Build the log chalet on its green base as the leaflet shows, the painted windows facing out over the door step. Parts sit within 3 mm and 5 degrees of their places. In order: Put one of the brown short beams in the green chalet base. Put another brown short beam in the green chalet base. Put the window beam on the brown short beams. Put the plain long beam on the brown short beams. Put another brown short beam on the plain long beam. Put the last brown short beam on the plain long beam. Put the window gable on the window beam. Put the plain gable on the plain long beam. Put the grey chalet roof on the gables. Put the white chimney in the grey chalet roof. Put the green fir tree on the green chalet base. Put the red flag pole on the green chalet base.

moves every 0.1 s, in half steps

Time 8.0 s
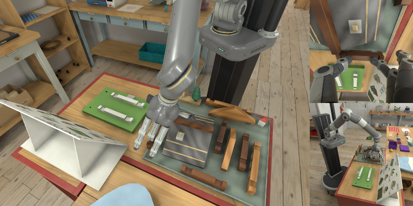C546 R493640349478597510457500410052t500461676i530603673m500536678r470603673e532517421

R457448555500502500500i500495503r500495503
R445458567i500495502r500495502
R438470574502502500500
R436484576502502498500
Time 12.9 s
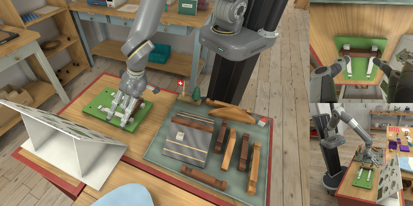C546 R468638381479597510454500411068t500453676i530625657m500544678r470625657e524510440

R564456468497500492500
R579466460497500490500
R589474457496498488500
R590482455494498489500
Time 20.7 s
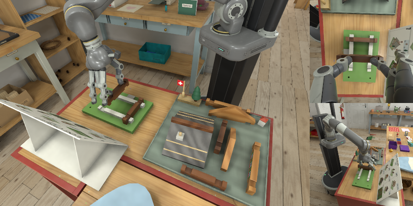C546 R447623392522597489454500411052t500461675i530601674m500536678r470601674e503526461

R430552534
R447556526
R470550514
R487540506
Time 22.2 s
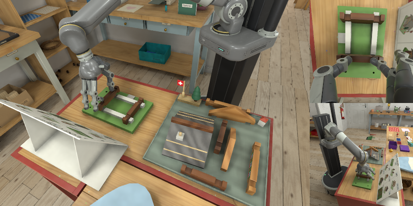C546 R434638399521597489454500411052t500461675i530601674m500536678r470601674e495539460

R498510498
R500510500
R500512500
R500512500
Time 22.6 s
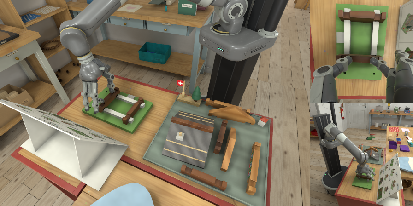C546 R434641398522597489454500411052t500461675i530601674m500536678r470601674e495540460

R500512500
R500510500
R500510500
R500510500
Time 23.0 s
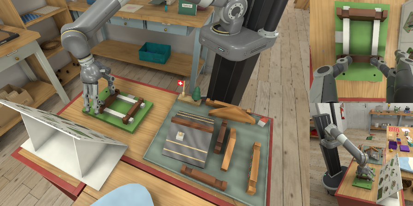C546 R434643398521597489454500411052t500461675i530601674m500536678r470601674e494542460

hold
R500502500
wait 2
Rt500508499i500501499m500486497r500501499
Rt500503500i500510493m500494499r500510493
Rt500497500i500519487m500503500r500519487
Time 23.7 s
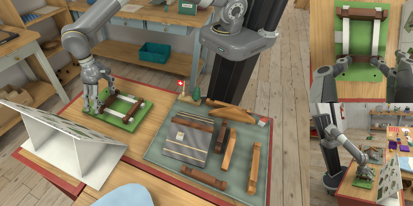C546 R434644398521597489454500411052t500460676i530604672m500536678r470604672e494542460

Rt500495500i500519486m500506500r500519486
Ri500514489m500507500r500514489
Rt500495500
Rt500496501
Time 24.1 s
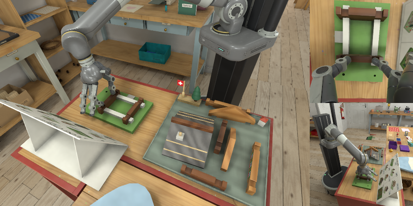C546 R434644398521597489454500411061t500457675i530623658m500542678r470623658e494542459

Rt500496501m500500501
R500492500
R502474500
R502470500t500500499
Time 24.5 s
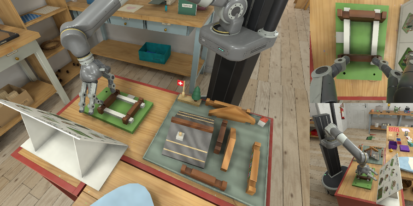C546 R434640398521597489454500411065t500454676i530624657m500542679r470624657e495541460

R502484500t500501500
Rt500502500
hold
hold
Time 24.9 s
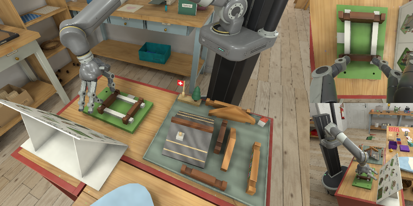C546 R434640398521597489454500411063t500455676i530624657m500542679r470624657e495539460

R520478483501490504500t500508500m500491500e510480501
R542460466503482508500t500512500m500487500e523458493
R561458449504474512500t500512500m500487500e532446481
R572470439504468514500t500513500m500488500e535446475
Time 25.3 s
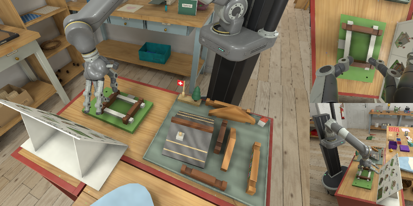C546 R444633390516598494468499405040t500466676i530624657m500529679r470624657e499532458

R575478435504468514500t500506500m500494500e536452472
R577484434502468514500t500506500m500496500
R577488434502466514500t500503499m500495498
R577492434502466514500t500506498i500496503m500490497r500496503
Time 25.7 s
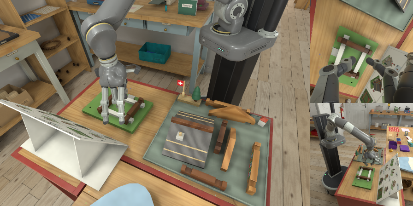C546 R460630376506600499493499400026t500473676i530624657m500522678r470624657e507522452

R581494432500468514500t500502500i500501500m500500499r500501500
R583496433498468514500m500503501
R586496435496468515500
R586498437496468513500e529480478
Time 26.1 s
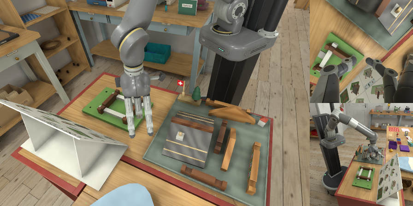C546 R479629361495600497518498402025t500474676i530625657m500523678r470625657e516516445

R586502441496468513500
R587502443494470513500
R591502446494472511500
R594504448494472511500
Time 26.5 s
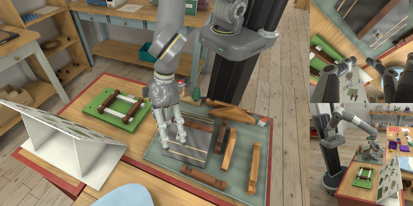C546 R498629348487599492540497408025t500474676i530625657m500523678r470625657e523512439

R592506450494472511500
R592506452493472509500
R595506456493472509500
R595508460491474509500e531494475
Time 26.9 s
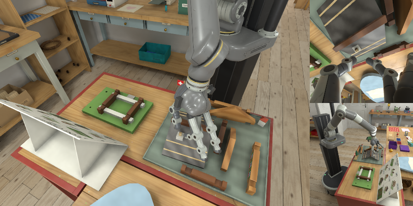C546 R519631338482597484559497419025t500474676i530625657m500523678r470625657e531509432

R598508462491476507500
R596510462491476507500
R598510462491476507500
R598512466493476505500
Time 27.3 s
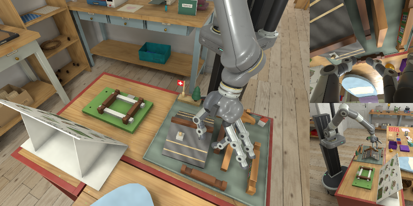C546 R540633329481595474573496431025t500474676i530625657m500523678r470625657e539509426

R596512468491476505500
R597516470491476505500
R599518470491478505500
R595520470491480505500e535510465
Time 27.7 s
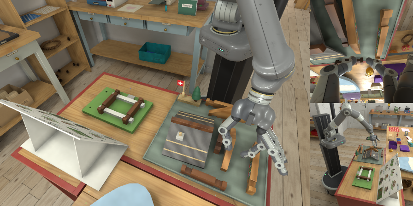C546 R562637322482592465584496445025t500474676i530625657m500523678r470625657e548509418

R585520476492482503500
R572524481494484501500
R553526486494488501500
R533524491496492501500
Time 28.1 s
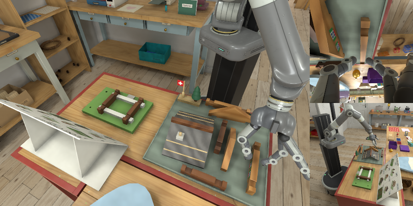C546 R576642318484590460589495454025t500474676i530625657m500523678r470625657e554513411

R516514496498496500500
hold
hold
hold
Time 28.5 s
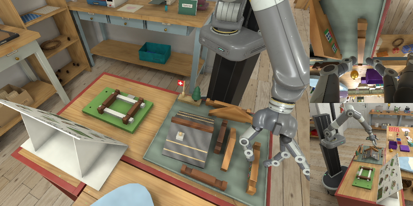C546 R577644317485590459589495455025t500474676i530625657m500523678r470625657e555514410

hold
R498518500
R498536502
R498538500
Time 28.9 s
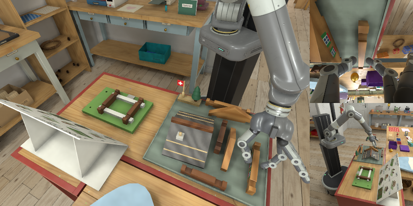C546 R577649317485590459589495455025t500474676i530625657m500523678r470625657e555516408

R500528500
R500516502
hold
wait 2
Rt500505500m500495500
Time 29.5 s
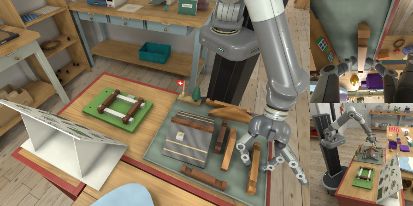C546 R577652317485590459589495455025t500474676i530625657m500523678r470625657e555518406

hold
Rt500505500m500495500
Rt500505500m500495500
Rt500502499m500497499
Rt500506497i500495504m500490496r500495504
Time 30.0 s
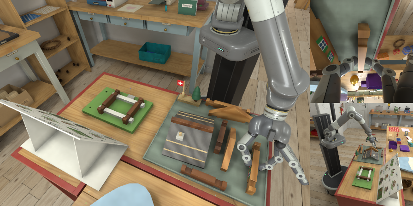C546 R577652317485590459589495455017t500479676i530625657m500519679r470625657e555518406

Rt500510496i500493506m500484493r500493506
Rt500511496i500493506m500483493r500493506
Rt500511496i500492506m500483493r500492506
Ri500492506r500492506
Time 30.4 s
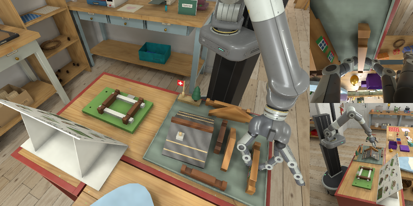C546 R577652317485590459589495455015t500480675i530617663m500518678r470617663e555518406

Ri500492506r500492506
Ri500492505r500492505
Ri500492505r500492505
R500490500i500492505r500492505
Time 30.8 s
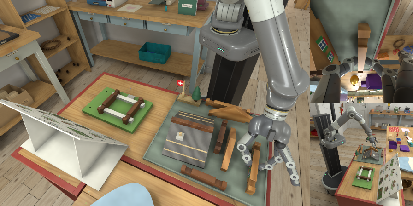C546 R577652317485590459589495455014t500480675i530607670m500518678r470607670e555518406

R500472500i500492505r500492505
R498452502
R496432503
R481424509500506500500
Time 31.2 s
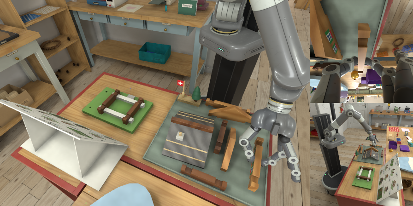C546 R576642318485590459589495455014t500480675i530599675m500518678r470599675e555512411

R455424523500516500500
R434434534500522500500
R419450542500526500500
R414466547502530500500e485472551
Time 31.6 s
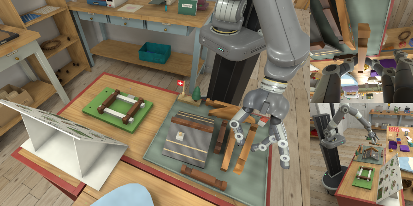C546 R563628324479589461582494443014t500480675i530599675m500518678r470599675e554503423

R410474549502532500500
R408480552502532500500
R409486554502532500500
R409490554500532500500
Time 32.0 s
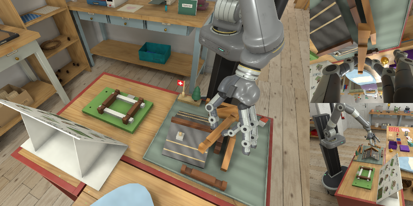C546 R543623336471590468566494425014t500480675i530599675m500518678r470599675e551498433

R411492555500532502500
R411494557502532502500
R411496557502532500500
R412500559500532500500
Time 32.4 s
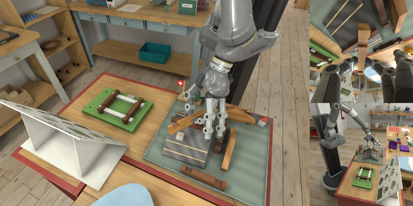C546 R523622348464590476546495411014t500480675i530599675m500518678r470599675e551495440

R414500559500532502500
R416502561500534502500e482498519
R416504561500534500500e480500517
R414506563502532500500
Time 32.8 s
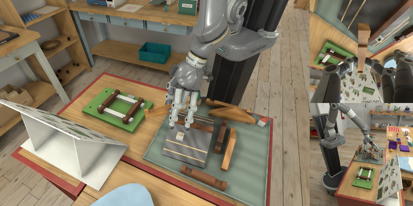C546 R504622362459590485522494403014t500480675i530599675m500518678r470599675e547494444

R416508563502532500500
R416510565500534502500
R417512567500534502500
R419514566500534500500
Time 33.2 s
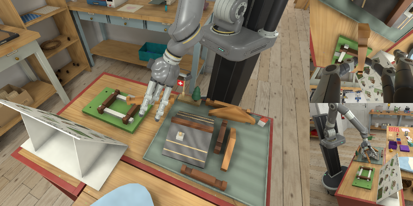C546 R486625377456590497497495400014t500480675i530599675m500518678r470599675e543495446

R421516566500534500500
R421520566500534500500
R423524568500534502500
R428528563502532502500e460524500
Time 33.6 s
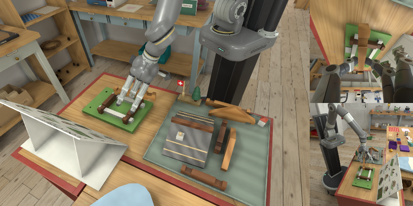C546 R468629392457590508471495405014t500480675i530599675m500518678r470599675e536499447

R439532553500528500500
R453534541500522500500
R471532526500514502500
R488524514
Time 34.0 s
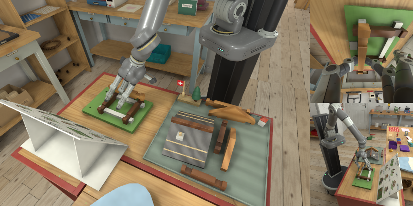C546 R458637401459590516455495411014t500480675i530599675m500518678r470599675e528504446

R497510505500502502500
hold
R500498500500500500500
hold
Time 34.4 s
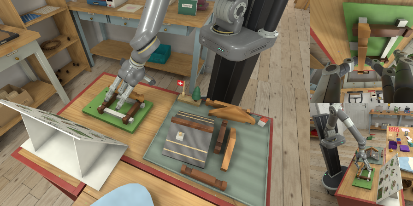C546 R457638402459590516454495411014t500480675i530599675m500518678r470599675e528505445

hold
hold
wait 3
R500506498
R499512496500500502500
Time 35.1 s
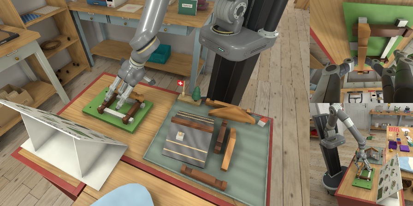C546 R457638402459590516454495411014t500480675i530599675m500518678r470599675e528505445

R500512498
R500510500
R500510500
R500512500
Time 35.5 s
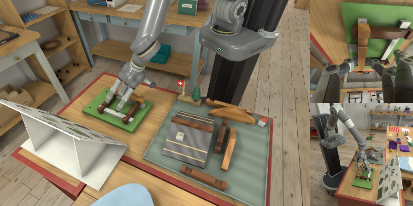C546 R457641402458589516454495411014t500480675i530599675m500518678r470599675e527507443

R500512500
R500510500
R500510500
R500512500
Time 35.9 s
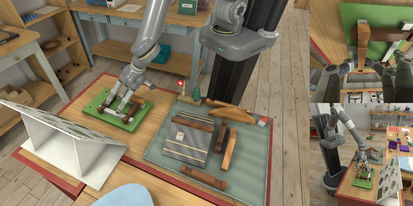C546 R457644401458589516454495411014t500480675i530599675m500518677r470599675e526508442

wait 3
R500502500t500508497m500488496
Rt500503499m500496499
Rt500499500m500501500
Rt500498500m500502500
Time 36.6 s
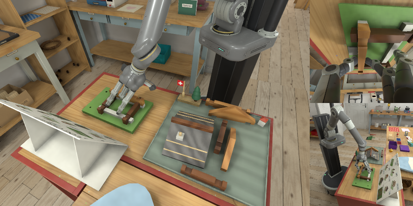C546 R457644401458589516454495411017t500479676i530599675m500519678r470599675e526508442

Rt500497500m500503500
Rt500497500m500503500
Rt500497500
Ri500510494m500502500r500510494
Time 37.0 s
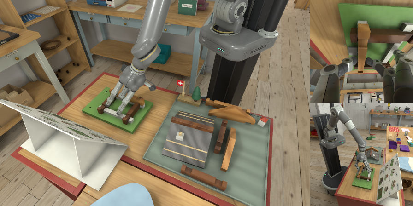C546 R457645401458589516454495411023t500475676i530599675m500522678r470599675e525508442

Rt500498500i500515491r500514491
Ri500515490m500501500r500515490
Ri500512491m500501500r500514490
Ri500510492r500512490
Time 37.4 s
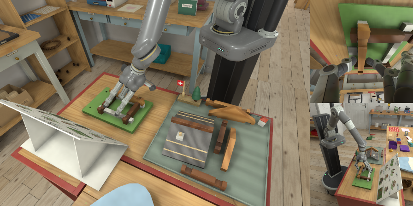C546 R457645401458589516454495411026t500474676i530616664m500523678r470617663e525508442

Ri500509492r500509493
R500496500i500507494m500499500r500506495
R500482500m500500501
R504466499m500500501
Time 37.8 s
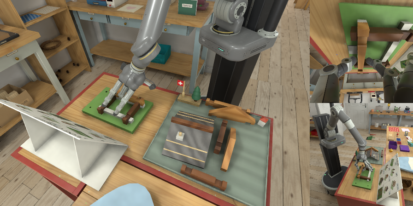C546 R457642401458589516454494411026t500474676i530625657m500524678r470623658e526507443

R522452499499500496500m500501500
R542444498497500492500m500500499r500502498
R566444495492498489500
R584450494490498485500
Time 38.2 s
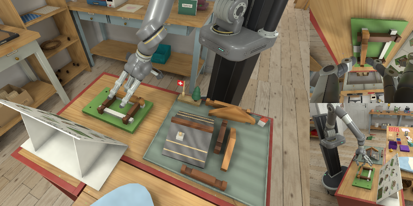C546 R468630400463592512455493411026t500474676i530625656m500524678r470623659e534499449

R594456492490498483500r500503497
R598464490489498481500
R600470490489498481500
R600476492489498481500
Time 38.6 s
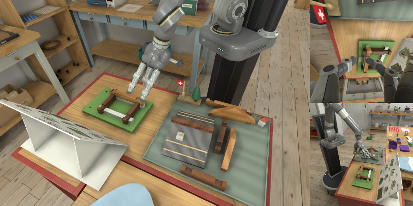C546 R490623398474597503456491411026t500474676i530625656m500524678r470622659e546491457

R602480491489498481500
R602484491489498479500e541480530
R604488491489498479500
R602492491489498479500
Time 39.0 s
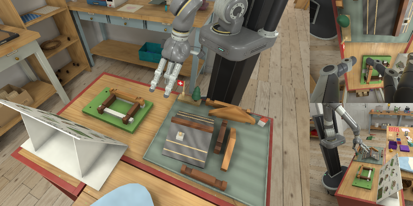C546 R512619396487599495456489411026t500474676i530625656m500524678r470622659e557486464

R604496489489498479500
R604500489489498481500
R604506491489498481500
R604510493489496479500
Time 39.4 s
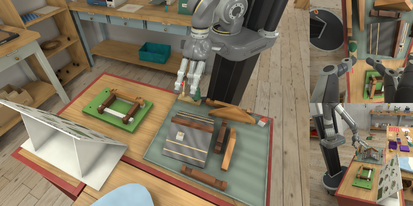C546 R535620394500599487456488411026t500474676i530625656m500524678r470622659e568483466

R602520491489496479500
R600530492489496481500
R592546493490496483500
R578560495490498485500
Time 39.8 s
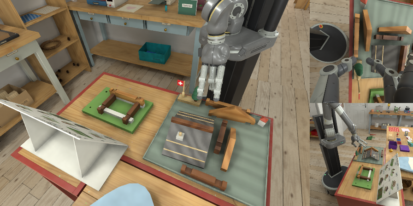C546 R556627392511597480458486410026t500474676i530625656m500524678r470622659e569483466

R550570495492500489500
R528572496497500492500
R514562500
R506546501
